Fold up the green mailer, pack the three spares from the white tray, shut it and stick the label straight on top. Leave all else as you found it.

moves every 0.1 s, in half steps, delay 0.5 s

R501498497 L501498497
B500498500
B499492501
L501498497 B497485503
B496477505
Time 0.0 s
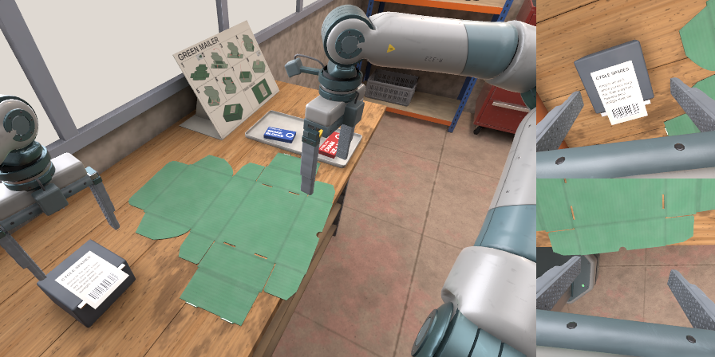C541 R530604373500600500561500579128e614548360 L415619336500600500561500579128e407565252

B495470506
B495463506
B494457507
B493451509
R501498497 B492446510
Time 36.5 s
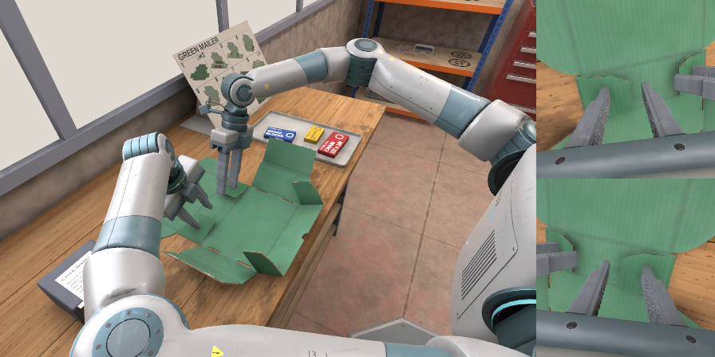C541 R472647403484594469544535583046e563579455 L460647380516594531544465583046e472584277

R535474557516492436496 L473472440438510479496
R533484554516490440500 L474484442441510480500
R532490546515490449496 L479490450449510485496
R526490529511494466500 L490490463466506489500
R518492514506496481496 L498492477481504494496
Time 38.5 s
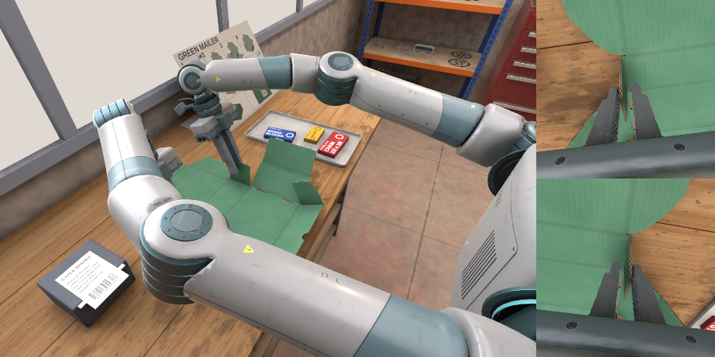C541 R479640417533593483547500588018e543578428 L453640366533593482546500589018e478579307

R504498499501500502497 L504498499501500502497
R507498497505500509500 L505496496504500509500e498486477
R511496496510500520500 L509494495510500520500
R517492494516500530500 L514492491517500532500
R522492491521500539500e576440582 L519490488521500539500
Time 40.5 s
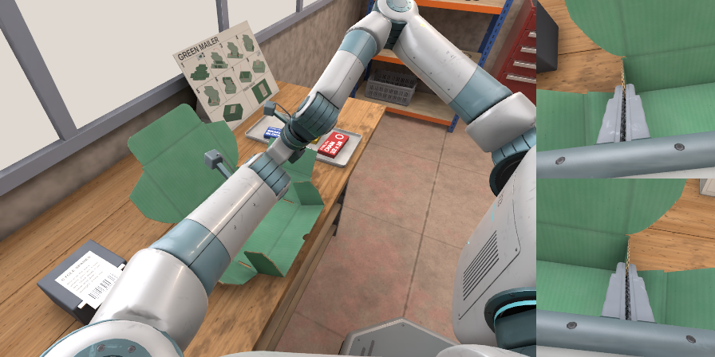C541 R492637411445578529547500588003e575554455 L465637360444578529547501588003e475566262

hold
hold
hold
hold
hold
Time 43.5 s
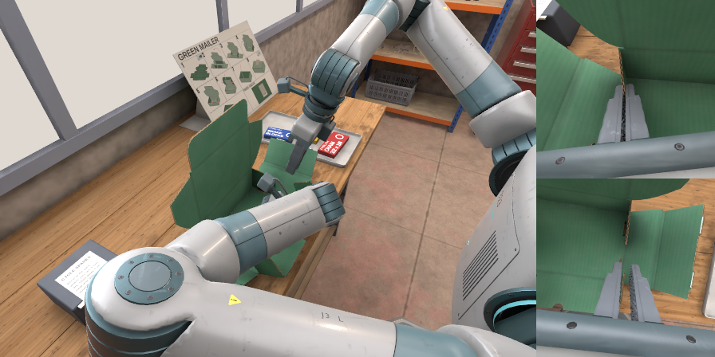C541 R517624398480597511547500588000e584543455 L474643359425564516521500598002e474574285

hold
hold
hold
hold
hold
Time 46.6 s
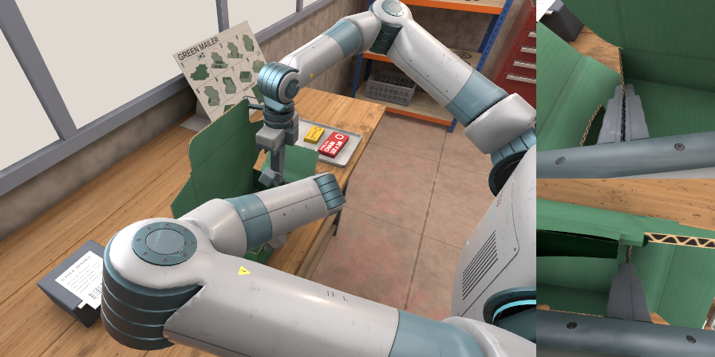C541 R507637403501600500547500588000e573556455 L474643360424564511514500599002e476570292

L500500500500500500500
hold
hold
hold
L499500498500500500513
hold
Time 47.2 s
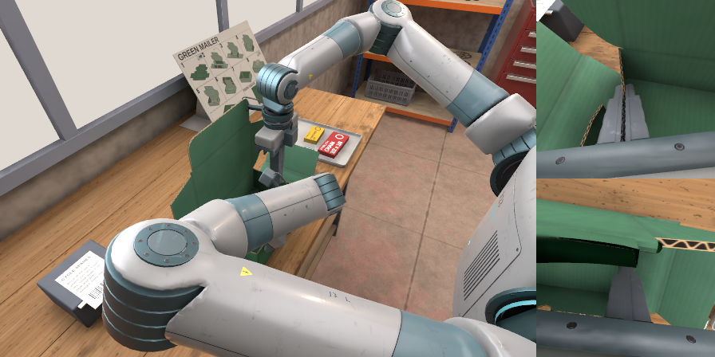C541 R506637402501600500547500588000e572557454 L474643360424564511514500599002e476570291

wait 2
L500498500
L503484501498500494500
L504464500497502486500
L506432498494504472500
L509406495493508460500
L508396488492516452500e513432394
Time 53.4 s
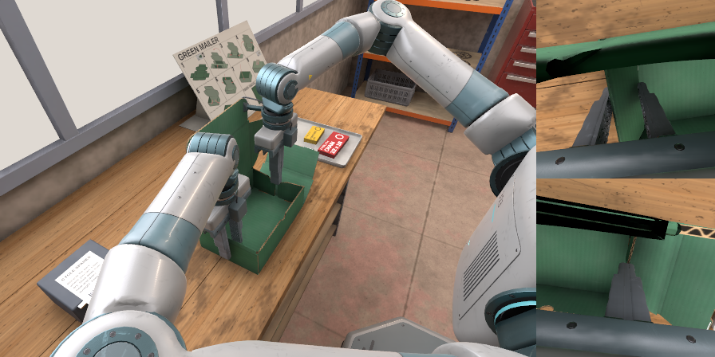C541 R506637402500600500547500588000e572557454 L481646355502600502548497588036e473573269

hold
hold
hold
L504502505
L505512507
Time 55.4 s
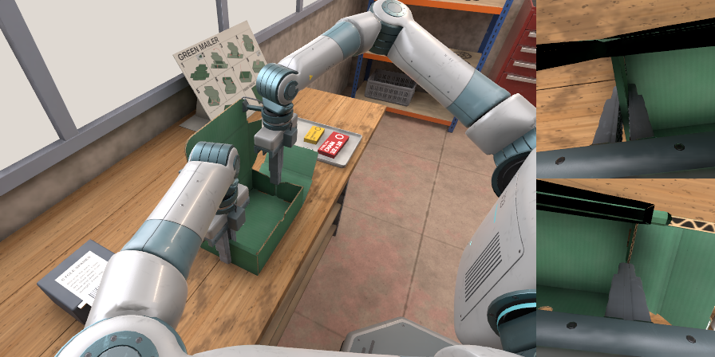C541 R505637402499600500547500588000e571557454 L479649352500600500547500588008e473574268

R546408581482500509500e607488566 L504520505
R558430602475500512510e630512583 L502516506
R563456615470500516507e644538591 L502514506499500498500
R563480615466500517527e647562589 L501512504
R561500610466500517500e641576579 L501510502
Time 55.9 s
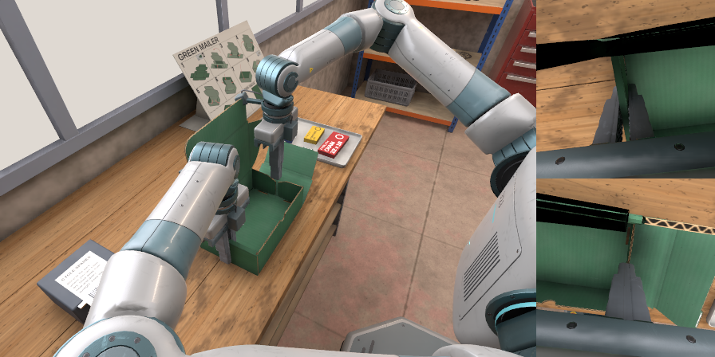C541 R506631403500600499547501588000e574555455 L479649352500600500547500588008e473574268

R553518595470500516527e622578563 L503508501
R544534577473500514500e601574547 L502508499
R531548553477502513505
R518562532480502510500
R509566512484500508500
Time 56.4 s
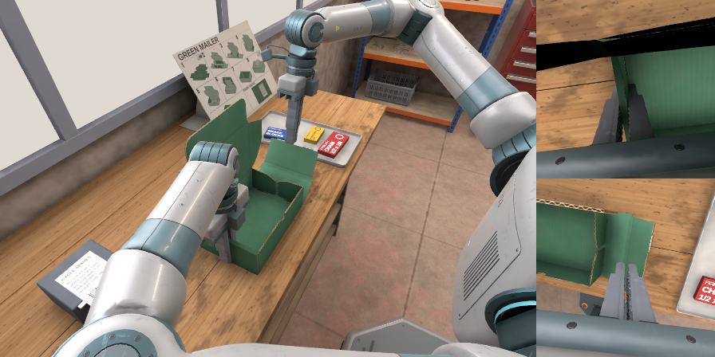C541 R516617422490598482546520586018e599558471 L479649352500600500547500588008e473574268

R501558497489500506500
R497542493493500505500
R497522493
R498510494
hold
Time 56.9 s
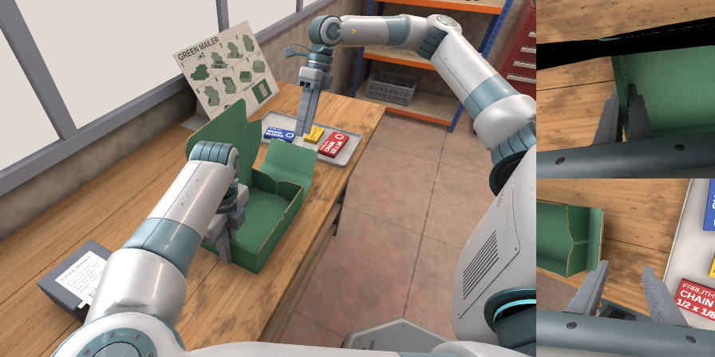C541 R525625437480591462543542580050e621575481 L479649352500600500547500588008e473573268

hold
hold
R494498483
R486494469500500500509
R474482450e462480491
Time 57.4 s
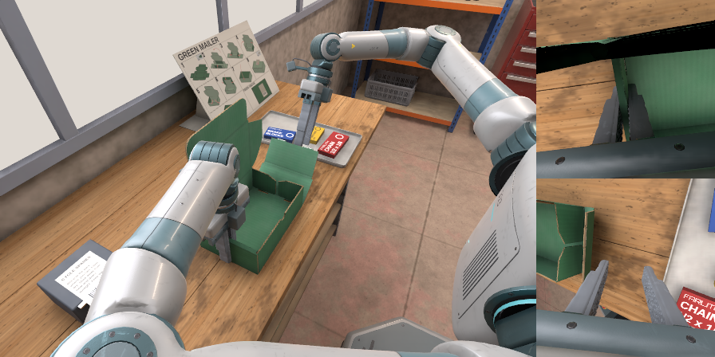C541 R525632437478588459542547578050e622578482 L479649352499600500547500588008e473573268

R467470436500500500519
R461466425
R459470419500500500529
R455480415
R454490413e429478476
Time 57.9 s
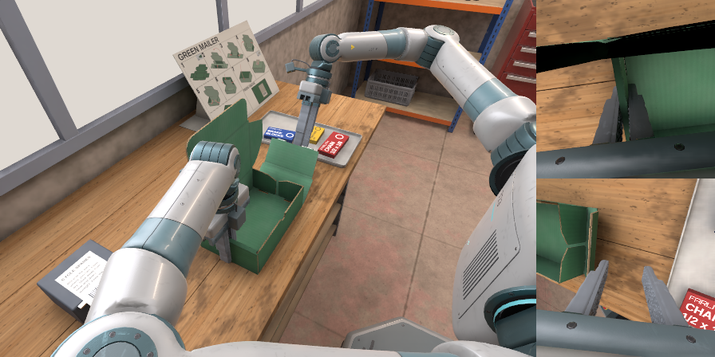C541 R523632434478588459542547578050e621578482 L479649352499600500548500588008e473573268

R455508416e431482475
R459522421
R460530423
R462534427
R468534439509500495500
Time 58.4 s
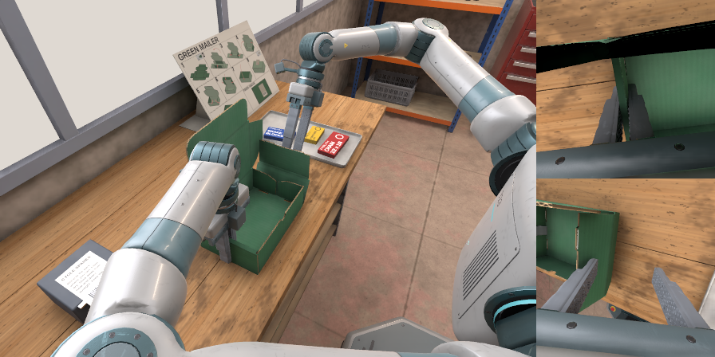C541 R514626418478588459542547578080e607572478 L479649352499600500548500588008e473573268

R478534453518500491479
R487532471527500486500
R494534485534500483469
R501536497539500479500e423454439
R503540503541500478497e424454435
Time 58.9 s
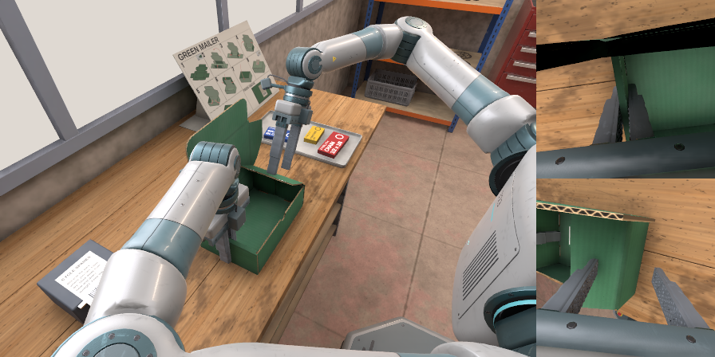C541 R507631404478588459542547578080e597571474 L479649352499600500548500588008e473574268

R504544505539500479500
R502548506537500479493
R502550506530500484500
R501550502522500490500
R506534511
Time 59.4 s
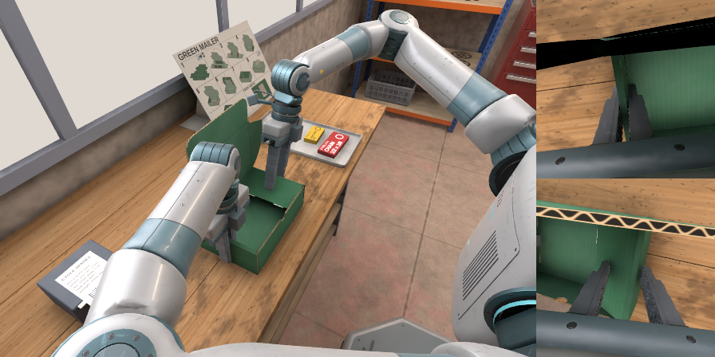C541 R504638399488597477546526585043e583565465 L479649352499600500548500588008e473573268

R511516517
R510502515
R509496512
hold
R503494503
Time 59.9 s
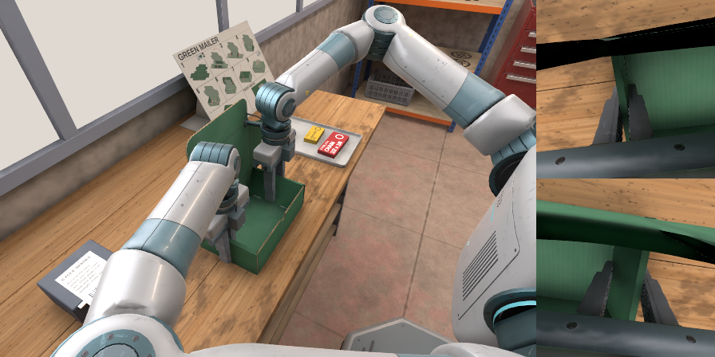C541 R505647400500600499548501588036e570560454 L479649352499600500548500588008e473573268

hold
R502498499500500500464
hold
hold
R500498500
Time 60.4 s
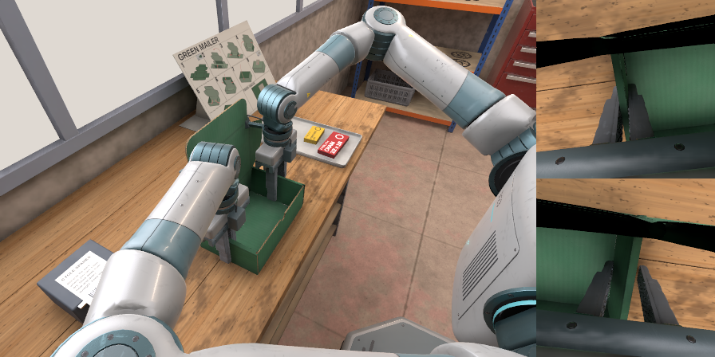C541 R506648403500600500548500588036e570560455 L479650352499600500547500588008e473573268

R500500500
R500508500
R502520499
R501530497
R502540499
R502542499
hold
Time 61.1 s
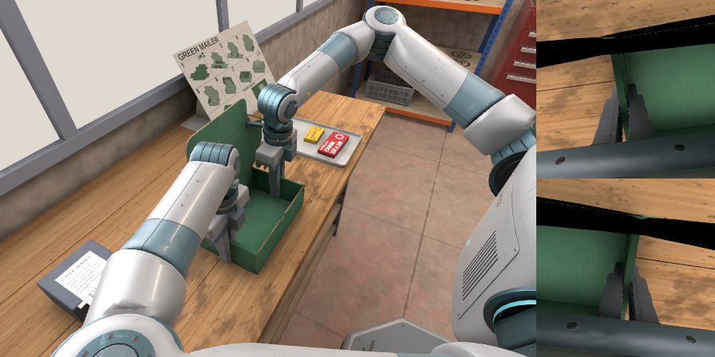C541 R506648403500600500548500588008e570560455 L479650352499600500547500588008e473573268

hold
hold
hold
hold
R501516497 L501502502
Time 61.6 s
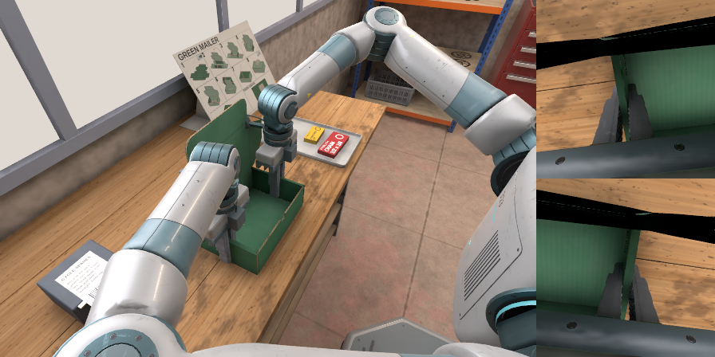C541 R506649403499600500548500588009e570561455 L479650352499600500547500588008e473574268

R501500497499500496515e497498497 L501498502499500496516
R501498497e499494496 L501496504
R501496497e496496495 L501494502
hold
L506494498500500500497
L504496499501500502509
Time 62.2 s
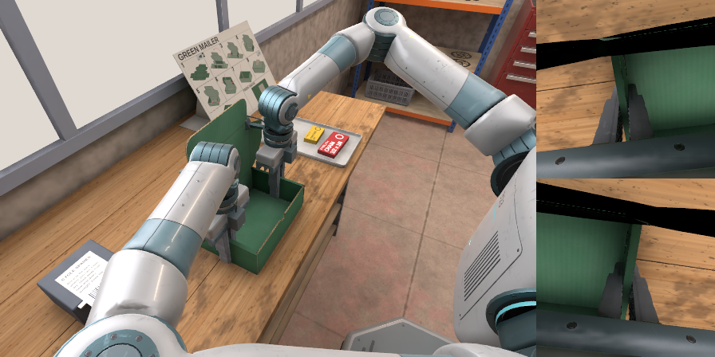C541 R506649403499600501548500588013e570561455 L479650352499600500548500588024e473574268

hold
hold
hold
hold
hold
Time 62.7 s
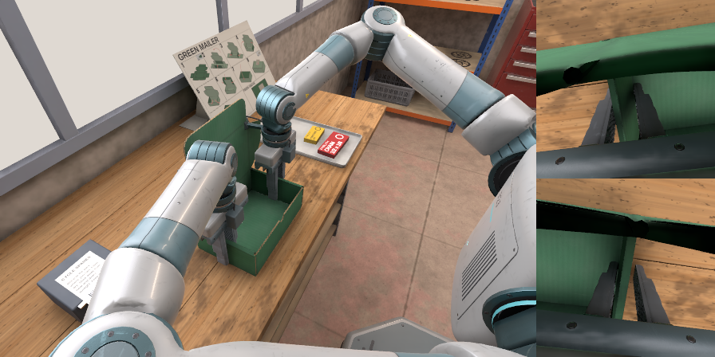C541 R506649402501600500548500588024e570560454 L479649353501600500547500588022e473573268

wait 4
R503498501 L503498497
hold
hold
L502498499
hold
hold
R504474499501500502500 L501474497
R503448497 L500446496
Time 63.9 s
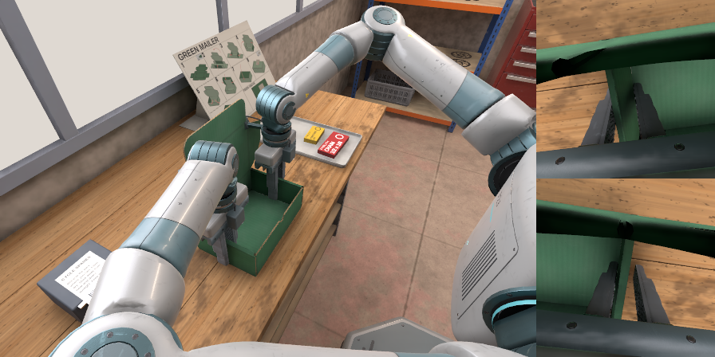C541 R506649403501600500548500588024e570560454 L479649352500600500548500588024e473573268

R505418496 L500416494
R507404495 L502400493e513450495
R505408496 L502406493500502500500e513452495
R504426499 L499424492
R510458509500500500500 L494456483
R514486520 L489484476
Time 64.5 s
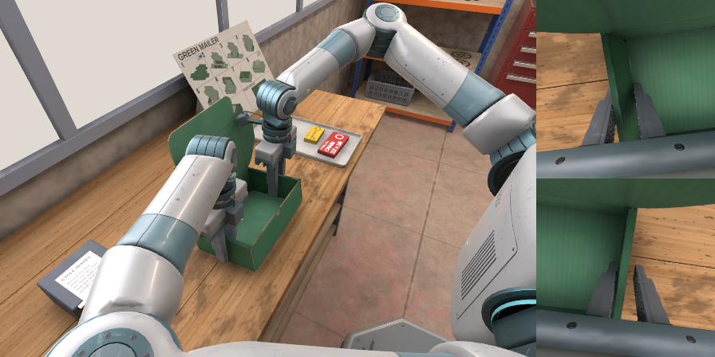C541 R506642402500600500548500588024e571557454 L478643352500600500547500588024e474570267

R514506520 L490506478
R510518515 L494518485
R509526512e500512506 L495524487
R509530512e500512506 L496526489
R508528510 L496524489
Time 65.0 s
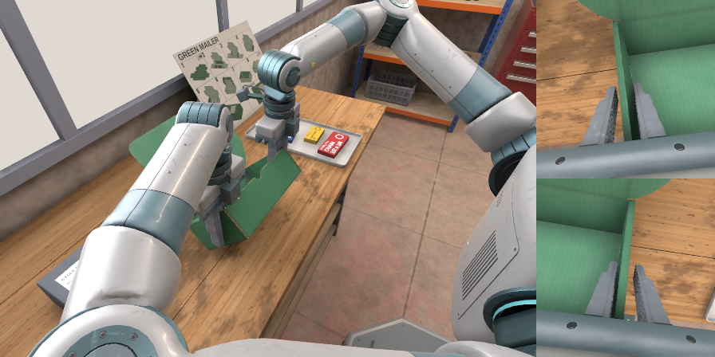C541 R507630403500600500548500588024e574551453 L478630350500600500548500588024e476564265

R509524512502500499507 L496520489502500499507
R509518512 L496514491
hold
hold
L495504491499498498500
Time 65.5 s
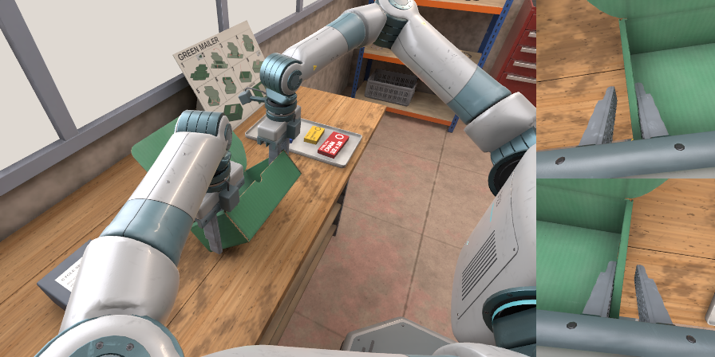C541 R507633403499600499548501588027e575552455 L477634349500600500548500588027e475565264

hold
hold
hold
hold
R508508503 L502502495499502498500
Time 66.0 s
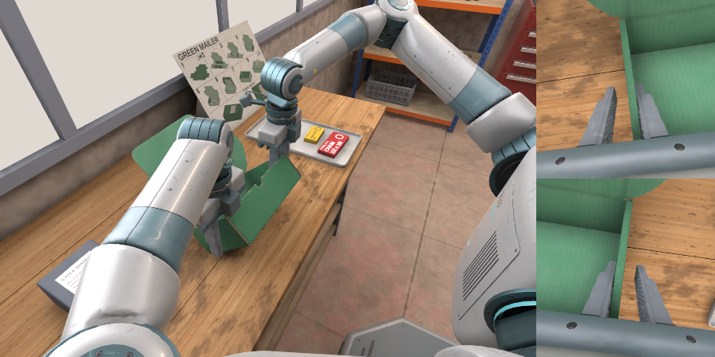C541 R507634403499600500548500588028e575553454 L477635349499600501549500587027e475567264

R511506496499502498500 L507504495
R516508492 L512508493
R524514489 L517512489499502498500
R527520487 L522518485
R529526487 L524522484
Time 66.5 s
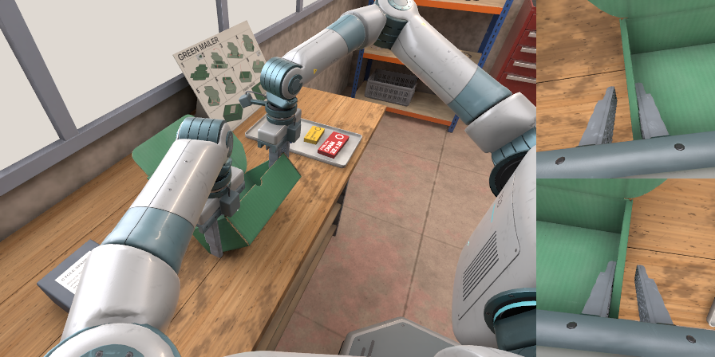C541 R507634403499600500548500588027e575553454 L477635349499600500548500587027e475567264

R529530487 L526526484
R527534487 L524530484
R526536490 L522534485
R524536491 L520536486e497512493
R521538492 L518536487
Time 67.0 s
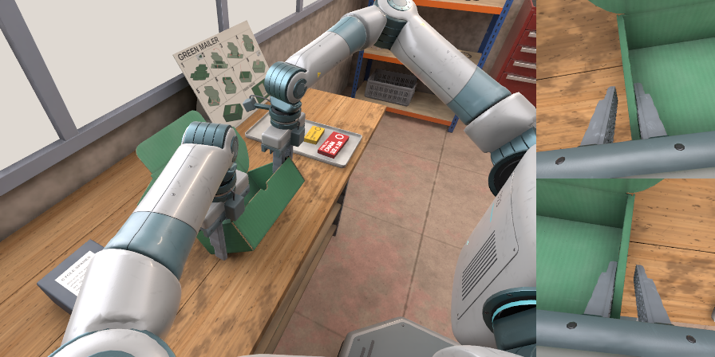C541 R510636401499600500549500587025e575553455 L480637348500600501550500587025e475568263

R519540493e496516506 L515536488
R515536494e495514504 L514530491
R510528498500502500500 L508524493
hold
hold
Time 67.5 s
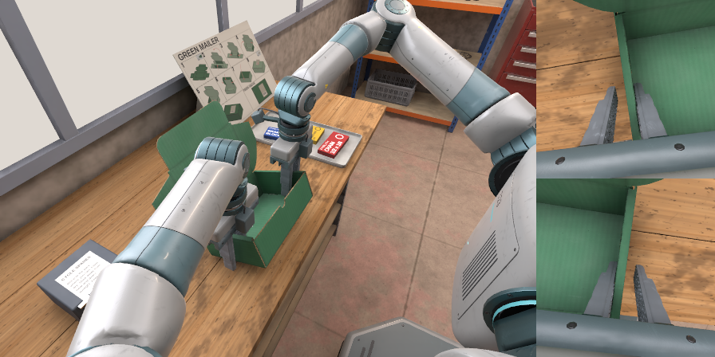C541 R515643398499600500549500587025e575555456 L484643345500600500549500587025e474570261

R505506502 L503504497
hold
hold
hold
R496504506 L494504502
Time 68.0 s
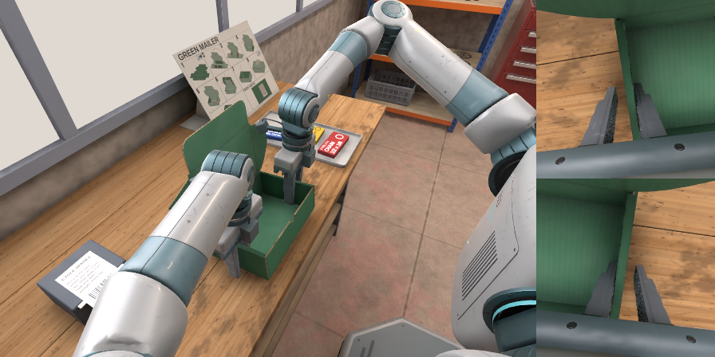C541 R516648397499600500549500587025e574557456 L486648344500600500549500587025e474572260

R485508512499498498500 L485506506500498500500
R473510519 L475508512
R464510524 L468510517500498500500
R467508521500498500500 L468508517
R474506516 L475504512
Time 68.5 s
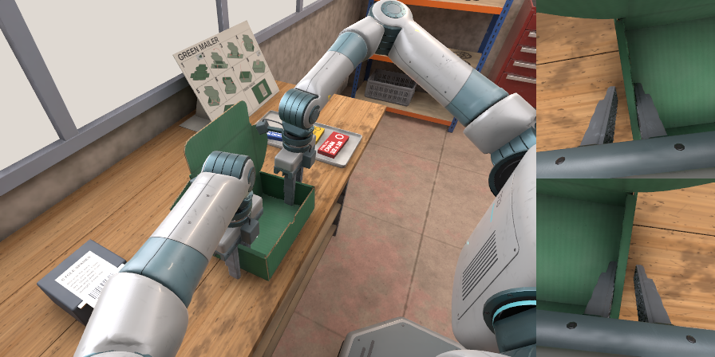C541 R517648397499600500549500587025e574557456 L486648344500600500550500587025e474572260

R482504509 L486502509
R489502500500500500510 L497500508500500500510
R493500494500500500509 L504500509500500500509
R496498491 L506498511
R499498492
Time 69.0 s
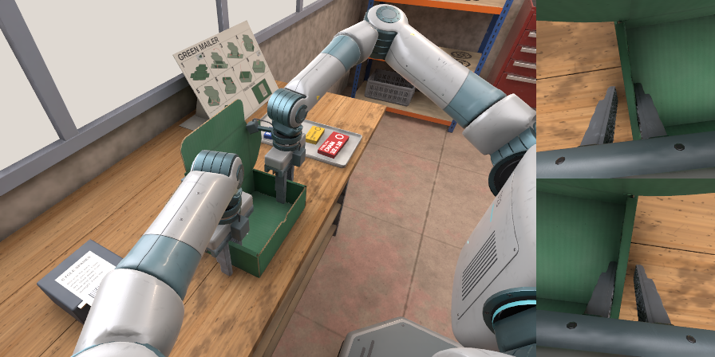C541 R511650401500600500548500588025e572560456 L481650347500600500548500587025e473574262

hold
hold
hold
hold
hold
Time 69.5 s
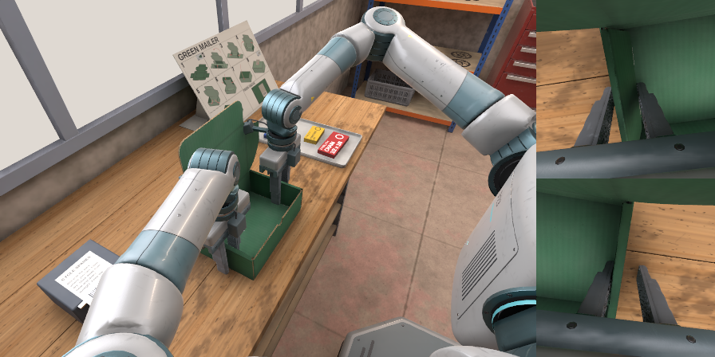C541 R508650401500600500548500588034e570561455 L480650349500600500548499588034e473574264

R499498496 L504500500
R496498491500502500500 L505500502498500501500
R496498489 L506498504
R496498489 L504498505
hold
hold
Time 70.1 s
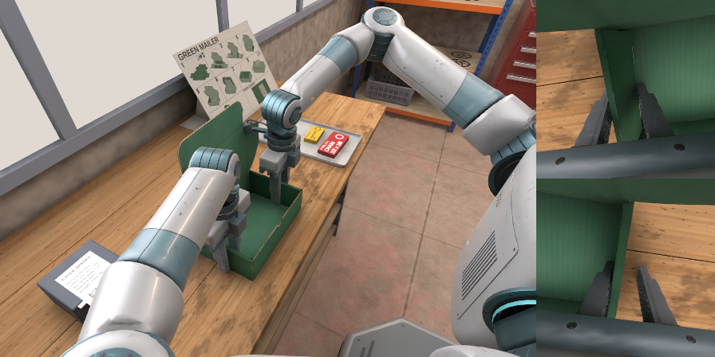C541 R508650400500600500548500588034e570561455 L480650349500600500548499587034e473574265

hold
hold
R502502499 L501496497
R501508497e494502496 L498494494501502502500
L494488489
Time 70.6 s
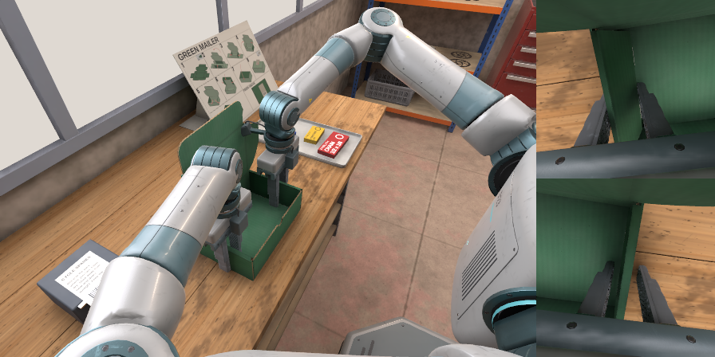C541 R507650398500600500549500587034e569561453 L480650350500600500548500587034e473574266

L491478486
L491452488
L491428493
L491410499e511454502
L492404501e513450506
L495414504
L496434500500500500496
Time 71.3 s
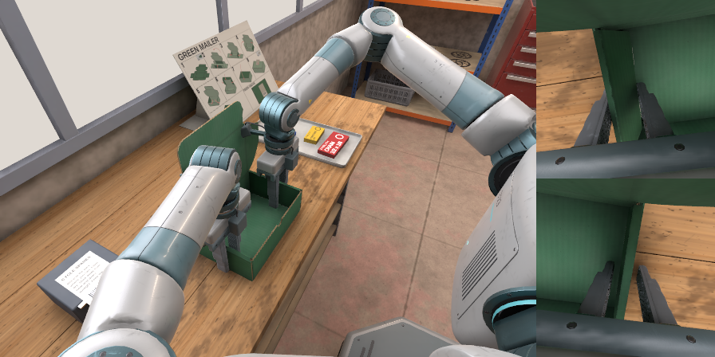C541 R507651398500600500549500587034e568560453 L480649349500600500549500587034e473573264

L491464488
L484488474
L486508475
L491520482
L497528493
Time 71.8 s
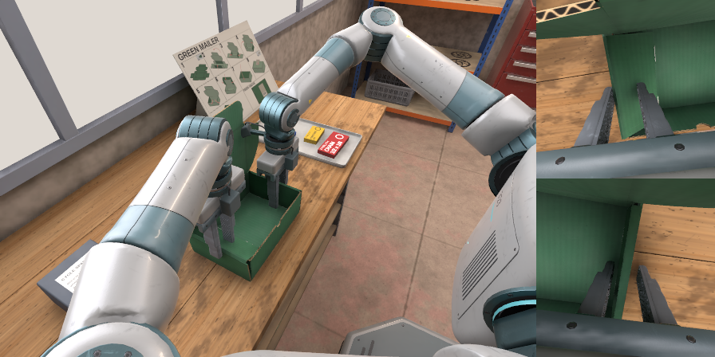C541 R507651398500600500549501587034e568560453 L477633348500600500549500587034e476565263

L501530497
L502528499
L502528499
L502528499
hold
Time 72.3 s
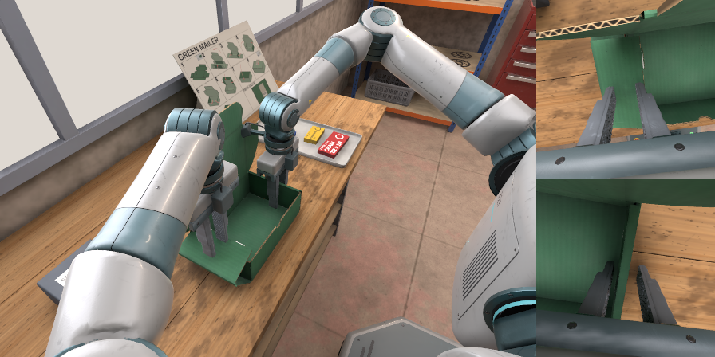C541 R507651398500600500549500587034e568560453 L475630345500600500549500587030e476565260

hold
hold
L501526497
hold
hold
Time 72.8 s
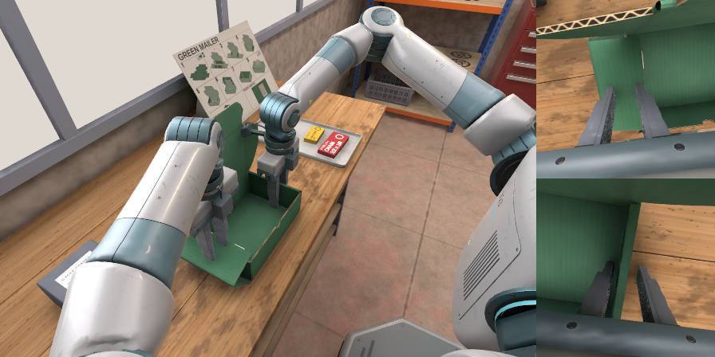C541 R507651398499600500549500587034e568560453 L475632345500600502549498587030e476567259

hold
hold
hold
hold
hold
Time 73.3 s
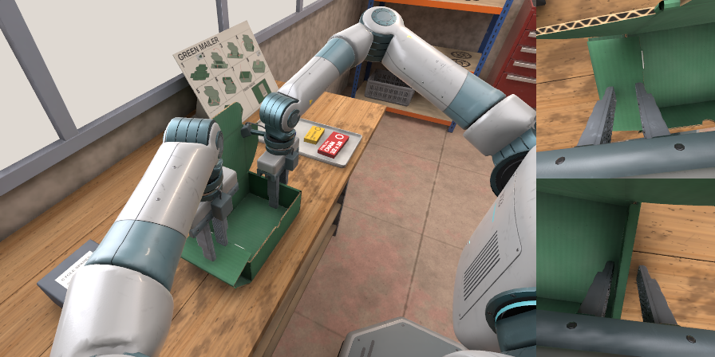C541 R507651398499600500549500587034e568561453 L475633345500600502549498587030e475567259

hold
hold
hold
hold
R502506499500502500500 L501506497494502502500
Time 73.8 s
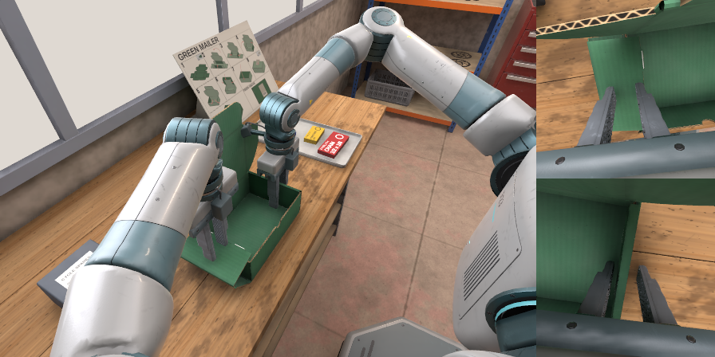C541 R507651398499600500549501587034e568561453 L475633345500600502549498587030e475567259

R502508499 L499490496
R502510499 L495488491503502497500
R502510499501502497500 L492492484512502493500e504508460
L490496478519502488500
R502510499502502499500 L489500476523500487514
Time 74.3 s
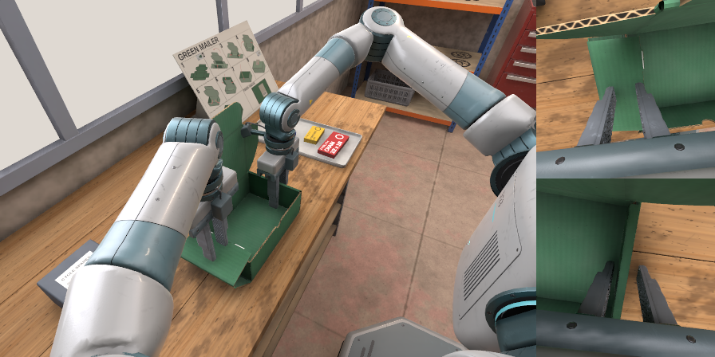C541 R507651398499600500549501587034e568561453 L475633345500600503549498587030e475567259

L487504477525500486500
L488506481528500485521
L493510488532500482500
L496512495535500480512
L501514502536500478500
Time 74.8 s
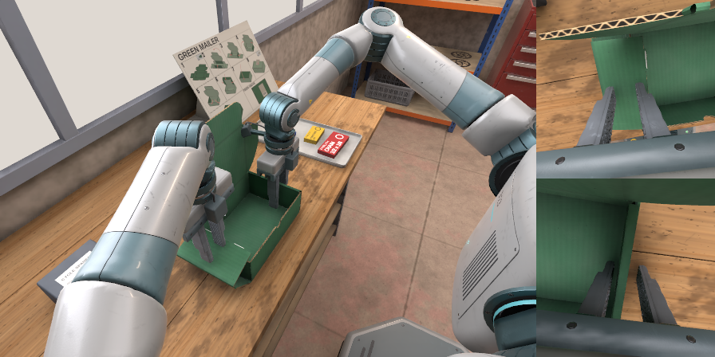C541 R507651398500600499550501587033e568561453 L474632343504600507550492586030e476568254

L501514504537500479500
L501512504533500481500
L501510504527500486500
L501506504518500491500
hold
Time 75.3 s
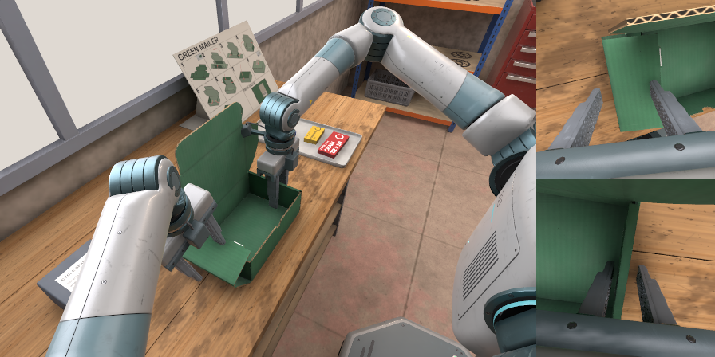C541 R507651398499600500550501587033e568561453 L472633340515595526548470582071e478577239

hold
hold
hold
L505498509
L511496517500500500491
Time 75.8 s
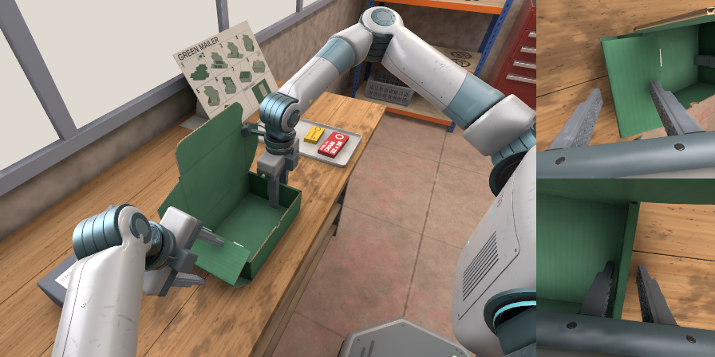C541 R507651398499600500550501587033e568561453 L472636340526585546543447573071e480587229

L516490526498500501500
L520484531496500501487
L522482535493500503500e487474539
L522484535491500505492
L522490536489500506500
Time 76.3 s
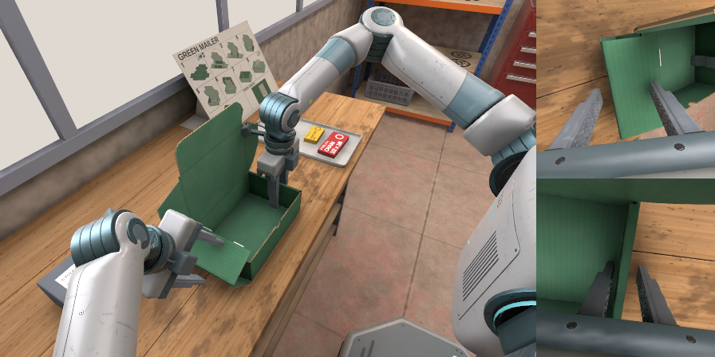C541 R507651398499600500550501587033e568561453 L472636341527584547543446572071e480587229

L522496535489500506500
L516506526485500510500
L510514515479500512500
L505522507472500517500
L503528501465500520497
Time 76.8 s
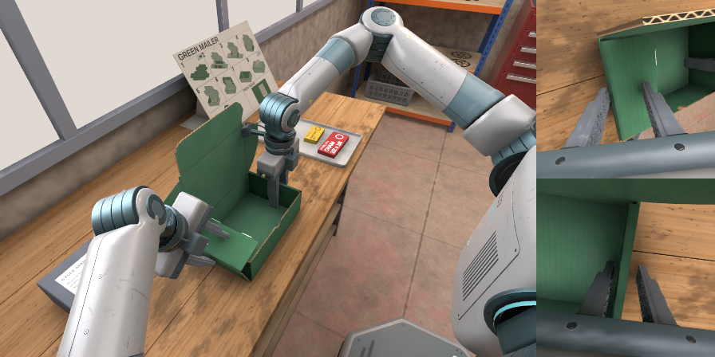C541 R507651398499600500550501587033e568561453 L476633347525586544544449574049e478584235

L500532500461500521500
L499538498462500523496
L499544496464500522500e494468586
L499550496465500522494
L499548496472500517500
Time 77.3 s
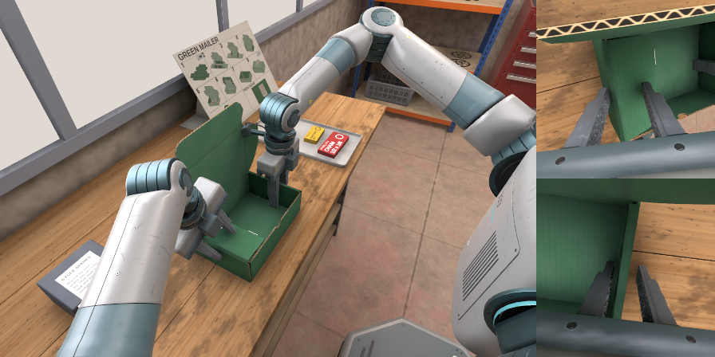C541 R507651398499600500550501587033e568561453 L478635351518593531547464581049e476579244

L499546496481500512500
L496532491
L492516484
L491502482
L493496488
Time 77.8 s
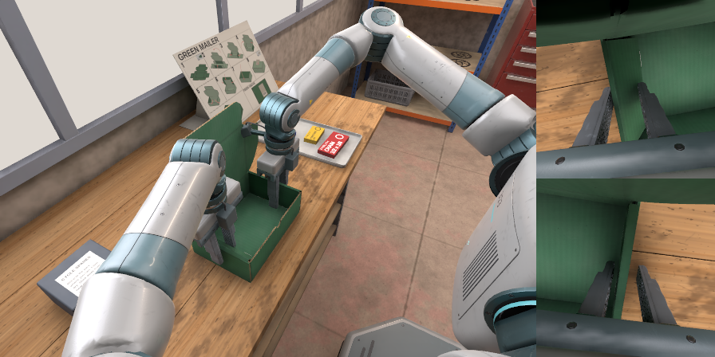C541 R507651398499600500550501587033e568561453 L477644351502600504550495586037e474571263

L498494494
hold
hold
L501498497500500500464
hold
